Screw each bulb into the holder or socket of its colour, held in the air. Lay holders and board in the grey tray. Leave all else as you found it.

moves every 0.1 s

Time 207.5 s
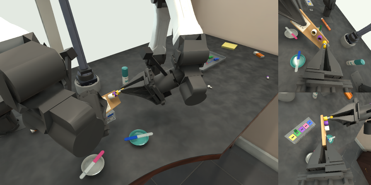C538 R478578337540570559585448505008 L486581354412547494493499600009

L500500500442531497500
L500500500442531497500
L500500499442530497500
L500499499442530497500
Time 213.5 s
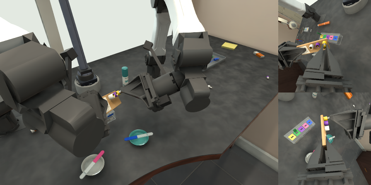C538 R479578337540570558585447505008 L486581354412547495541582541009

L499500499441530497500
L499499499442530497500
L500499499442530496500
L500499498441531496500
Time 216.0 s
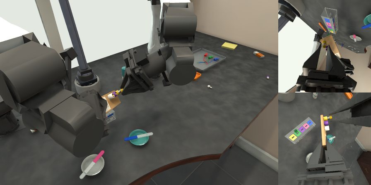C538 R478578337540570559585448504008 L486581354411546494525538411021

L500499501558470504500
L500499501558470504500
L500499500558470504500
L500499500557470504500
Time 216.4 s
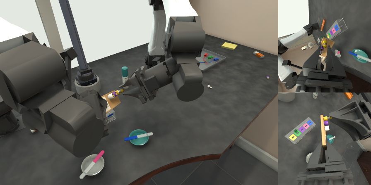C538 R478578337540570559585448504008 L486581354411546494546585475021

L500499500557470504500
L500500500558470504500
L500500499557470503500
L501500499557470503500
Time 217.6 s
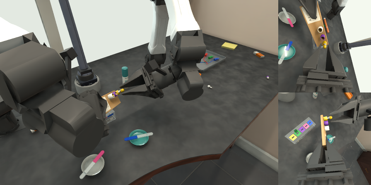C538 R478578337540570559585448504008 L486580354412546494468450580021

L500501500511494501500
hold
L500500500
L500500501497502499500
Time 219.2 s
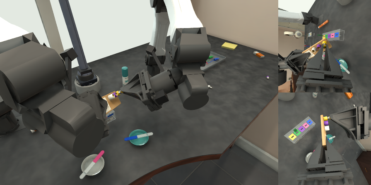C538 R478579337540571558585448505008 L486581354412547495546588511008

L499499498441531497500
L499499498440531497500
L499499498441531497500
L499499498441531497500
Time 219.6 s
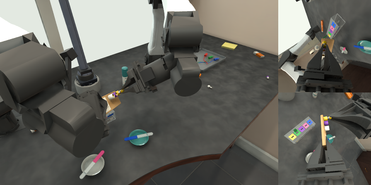C538 R478579337540571558585448505008 L486581354412547495537562431008

L499498498441530497500
L499498498440531497500
L499498498441531497500
L499498499444529497500
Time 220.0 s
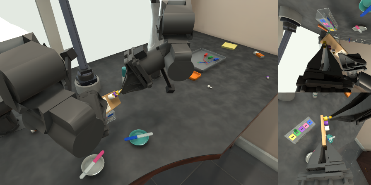C538 R478578337540571558585448505008 L486581354412547495502493400008

L499498499462520499500
L498499500482510500500
hold
hold
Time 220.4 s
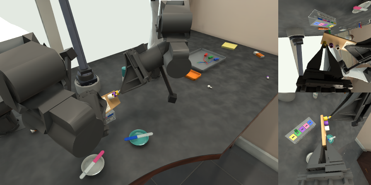C538 R478579337540571559585448505008 L485581353412547495484460410008

L499499500500500501512
hold
hold
hold
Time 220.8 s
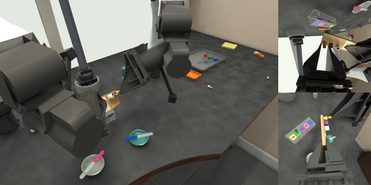C538 R478579337540571559585448505008 L485581353412547495484460410020

L499499500503498501500
L499499500520489502500
L500499500540478503500
L499499500554472504500
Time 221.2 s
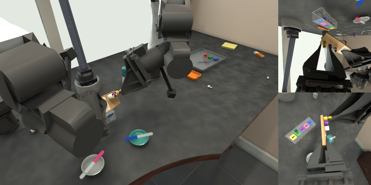C538 R478579337540571559585448505008 L486581354412547494502492400020

L499500501557470505500
L499500501558470505500
L499499501557470504500
L499499500557470504500
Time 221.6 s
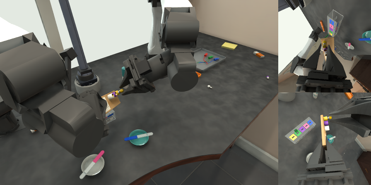C538 R478579337540571559585448505008 L485581354412546494536561429020

L500499501557470504500
L500500501558470504500
L500499500558470504500
L500499499558470504500
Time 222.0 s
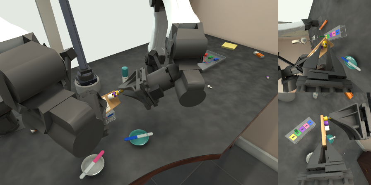C538 R478579337540571559585448505008 L485581354411546495546589507020

L501500499557470504500
L501500499557470503500
L501500499557469503500
L500500499557470503500
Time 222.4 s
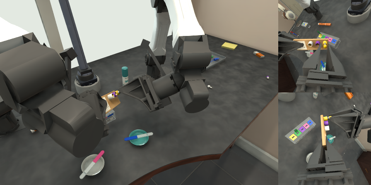C538 R478579337540571559585448505008 L486581354412547494524556579020

L500500500557470504500
L501500499556470504500
L501500499556470504500
L501500499557470504500
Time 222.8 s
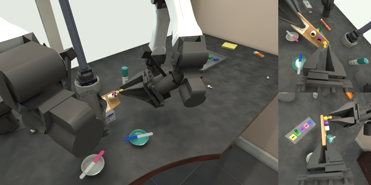C538 R478579337540571559585448505008 L486580354411546494486486598020

L500501500554471503500
L500501500541479502500
L501501500524487501487
L501501500511494501500
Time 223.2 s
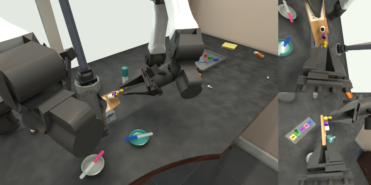C538 R478579337540571559585448505008 L486581354412547494465444575011

hold
hold
L500500500497502499500
L500500500479511498497
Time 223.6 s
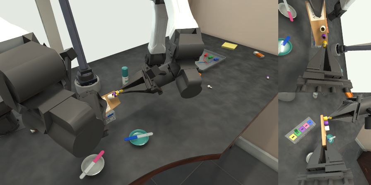C538 R478579337540571558585448505008 L486581354412547494466445576008

L500500501459521497500
L499500501446528496500
L499500501443531496500
L500500500443531496500
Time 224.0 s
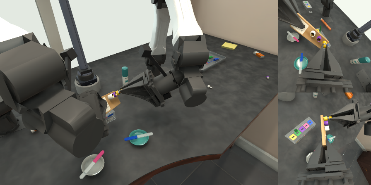C538 R478579337540571558585448505008 L486581354412547494498508600008

L500500500442531496500
L500500500441531497500
L499500499442531497500
L499500499442531497500
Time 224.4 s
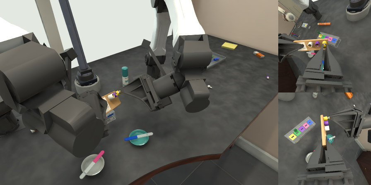C538 R478579337540571558585448505008 L485581354412547495535572560008

L499500499441531497500
L499500499441530497500
L499500499441530497500
L499499498441531497500
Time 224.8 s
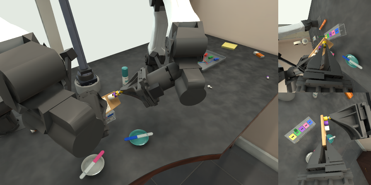C538 R478579337540571558585448505008 L485581354412547495547586479008

L499499498441531497500
L499499498441531497500
L499499498440531497500
L499499498440531497500
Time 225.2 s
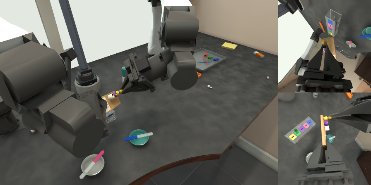C538 R478579337540571558585448505008 L485581354412547495525538411008

L499498498441530497500
L499498498442530497500
L499498499445529497500
L499498499462520498500
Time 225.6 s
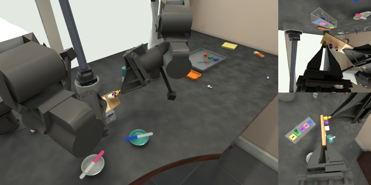C538 R478579337540571559585448505008 L485581353412547495489468406008

hold
hold
hold
L499499500499500501512
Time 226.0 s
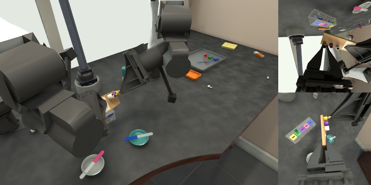C538 R478579337540571559585448505008 L485581353412547495485461409012

hold
hold
hold
L499499500510495501500
L499500500530484502500
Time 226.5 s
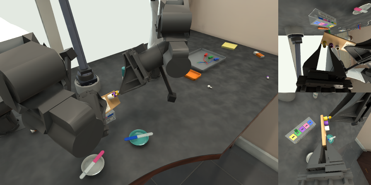C538 R478579337540571559585448505008 L485581354412546495489468406020

L500500500548475504500
L500500501556471504500
L499500501558470504500
L499500501558470504500
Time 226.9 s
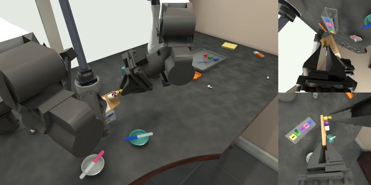C538 R478579337540571559585448505008 L485581354412546494525538411020

L499500501558470504500
L499499501558470504500
L500499501558470504500
L500499500558470504500
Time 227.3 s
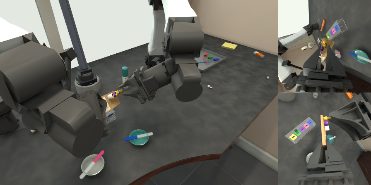C538 R478579337540571559585448505008 L485581354411546495546585475020

L500499499557470504500
L500499500557469503500
L500500500557470503500
L500501499558470504500
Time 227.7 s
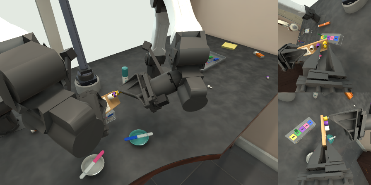C538 R478579337540571559585448505008 L485581354412547495536575556020

L501500499557469504500
L501500499557469504500
L501500499557470504500
L501500499557470504500
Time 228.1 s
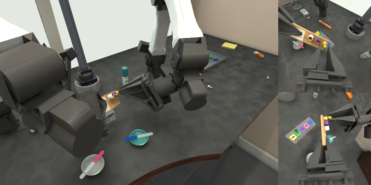C538 R478579337540571559585448505008 L485581354411546494501514599020

L501500499557470504500
L500500500557470504500
L500501500548475503500
L501501500532483502500
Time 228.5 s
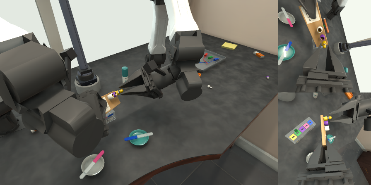C538 R478579337540571559585448505008 L485581354412546494468450581020

L501501500517491501487
hold
L500500500
hold
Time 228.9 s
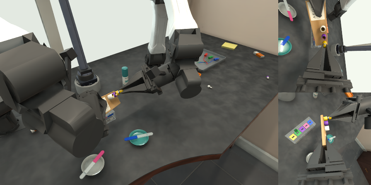C538 R478579337540571558585448505008 L485581354412546494465442574009

L500500500489506499500
L500500500469516497497
L499500501452525496505
L499500501444530496500
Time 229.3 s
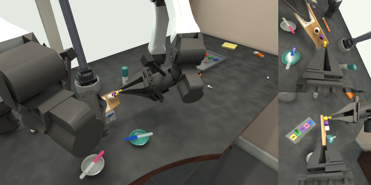C538 R478579337539571559585448505008 L485581354412547494483480596009

L499500500442531496500
L500500500441531496500
L500500500442531497500
L500500500441531497500
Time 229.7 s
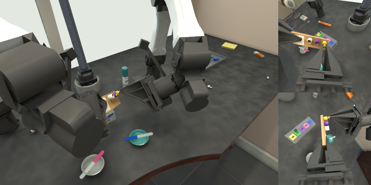C538 R478579337540571558585448505008 L485581354412547494523553582009

L499500499442531497500
L499500499442530497500
L499500499442530497500
L499500499442530497500
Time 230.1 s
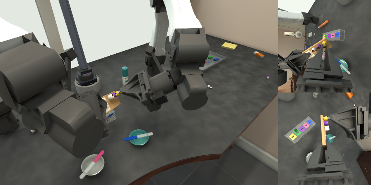C538 R478579337540571558585448505008 L485581354412546494546588510009

L499500499441531496500
L499499498441531496500
L499499498442531497500
L499499498441531497500
